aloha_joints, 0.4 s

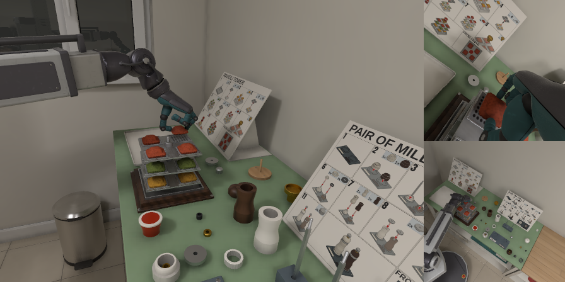R joints -35 94 47 -13 -62 21, 574 345 159, -3 -4 -100, 96 28 -4, 18, tips 16 21 106, 17 76 105, 7 32 69, -8 28 64, -17 31 56. Torso joints 688. Base. Camera 633 -399 452, 6 92 -40, 100 -4 4
[-0.617, 1.639, 0.047, -0.233, -1.074, 0.372, 0.19, 0.016, 0.021, 0.106, 0.017, 0.076, 0.105, 0.007, 0.032, 0.069, -0.008, 0.028, 0.064, -0.017, 0.031, 0.056, 0.688, 0.000, 0.000, 0.000]

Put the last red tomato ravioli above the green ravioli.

[-0.618, 1.603, 0.048, -0.239, -1.040, 0.382, 0.03, 0.017, 0.030, 0.103, 0.018, 0.066, 0.102, 0.007, 0.032, 0.070, -0.008, 0.028, 0.064, -0.017, 0.031, 0.057, 0.688, 0.000, 0.000, 0.000]
